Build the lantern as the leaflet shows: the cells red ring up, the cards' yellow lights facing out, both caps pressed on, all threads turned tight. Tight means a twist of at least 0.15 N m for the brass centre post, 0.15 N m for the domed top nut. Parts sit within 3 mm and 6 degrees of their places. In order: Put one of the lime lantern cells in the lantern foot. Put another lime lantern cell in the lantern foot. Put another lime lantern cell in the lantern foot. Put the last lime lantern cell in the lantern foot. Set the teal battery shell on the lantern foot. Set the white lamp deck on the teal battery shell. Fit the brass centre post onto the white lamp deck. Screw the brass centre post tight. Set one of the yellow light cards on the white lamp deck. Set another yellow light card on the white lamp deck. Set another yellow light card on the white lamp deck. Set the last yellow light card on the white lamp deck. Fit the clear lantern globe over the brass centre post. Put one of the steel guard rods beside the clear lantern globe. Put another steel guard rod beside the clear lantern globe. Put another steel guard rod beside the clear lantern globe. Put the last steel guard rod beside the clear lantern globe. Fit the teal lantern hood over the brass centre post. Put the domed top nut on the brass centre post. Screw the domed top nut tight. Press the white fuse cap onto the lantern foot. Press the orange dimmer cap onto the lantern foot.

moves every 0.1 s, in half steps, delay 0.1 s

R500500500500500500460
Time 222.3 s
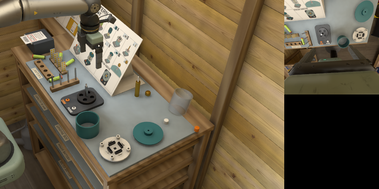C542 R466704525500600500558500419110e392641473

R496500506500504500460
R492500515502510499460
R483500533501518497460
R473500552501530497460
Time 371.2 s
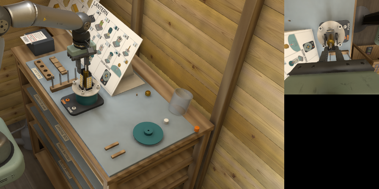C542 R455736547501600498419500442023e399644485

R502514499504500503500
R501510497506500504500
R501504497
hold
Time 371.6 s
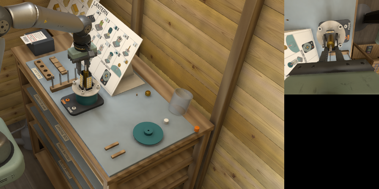C542 R455738547499600502419500442023e399644485

hold
R500502500500500500510
R500502500500500500508
hold
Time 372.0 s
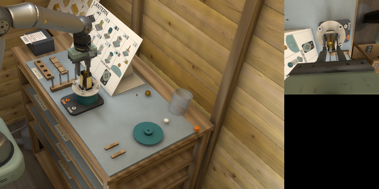C542 R455739547498600502419500441033e399644485

hold
hold
R500498500
R500492500
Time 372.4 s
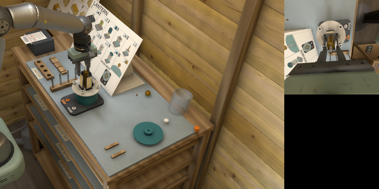C542 R455739547499600502419500441031e399644485

R500484500
R500466500
R500442500
R506428499498498501540
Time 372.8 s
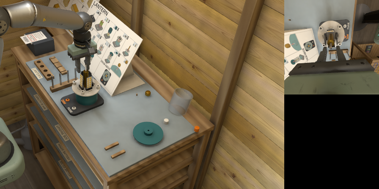C542 R455733547499600502419500441031e398644484

R520424499497494499540
R543436496494488496540
R571458493488480495533
R596480493485472492500e555522532
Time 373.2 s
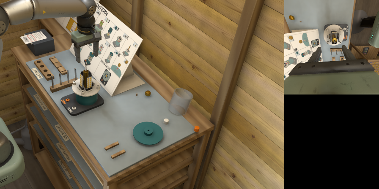C542 R462717546500600498423499436071e398644483

R614494493483468489500
R622498489484466486500
R623500490486464485500
R626500491486464485500
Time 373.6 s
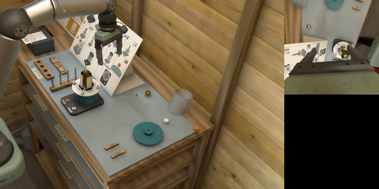C542 R487716544511599487441496419104e411650491

R627500493486464482500
R625502494488464481500
R625500494487464480500
R628504495489464479500
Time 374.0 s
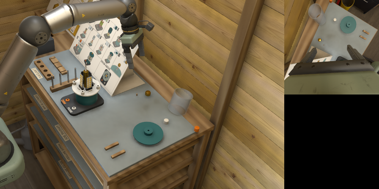C542 R515715542527595482465492407104e425659498

R628514495492464480500
R626534496493464479500
R627558498495464478500
R619576499495466478500
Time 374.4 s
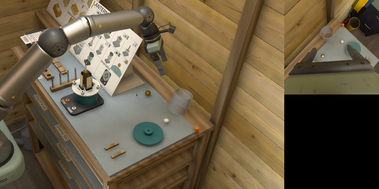C542 R543721541545588486490489401104e439671501

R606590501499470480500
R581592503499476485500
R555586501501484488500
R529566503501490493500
